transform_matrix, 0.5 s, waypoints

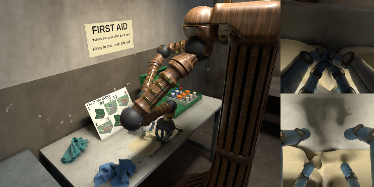R 519 137 843, 9 -1 -100, -74 -67 -6, 100, tips 0 -60 179, 59 0 179, 0 60 179, -60 0 179. L 334 146 838, 21 -1 -98, -66 74 -15, 1, tips 0 8 179, 11 1 180, 0 -13 178, -16 -2 179. Base. Camera -231 1122 1678, 56 -73 -40, -81 -59 -5
right matrix: 0.671 -0.736 0.089 0.519 -0.738 -0.674 -0.014 0.137 0.070 -0.057 -0.996 0.843; gripper: 0.100; thumb: 0.000 -0.060 0.179; index: 0.059 0.000 0.179; middle: 0.000 0.060 0.179; ring: -0.060 0.000 0.179
left matrix: -0.723 -0.659 0.207 0.334 -0.675 0.738 -0.010 0.146 -0.146 -0.147 -0.978 0.838; gripper: 0.001; thumb: 0.000 0.008 0.179; index: 0.011 0.001 0.180; middle: 0.000 -0.013 0.178; ring: -0.016 -0.002 0.179
base: 0.000 0.000 0.000

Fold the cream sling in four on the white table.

right matrix: 0.668 -0.734 0.120 0.519 -0.739 -0.674 -0.011 0.136 0.089 -0.082 -0.993 0.845; middle: 0.000 0.060 0.178; ring: -0.060 0.000 0.178
left matrix: -0.723 -0.659 0.207 0.333 -0.675 0.738 -0.011 0.146 -0.145 -0.147 -0.978 0.838; gripper: 0.000; thumb: 0.000 -0.017 0.162; index: -0.026 0.000 0.152; middle: 0.000 0.019 0.155; ring: 0.019 0.000 0.154
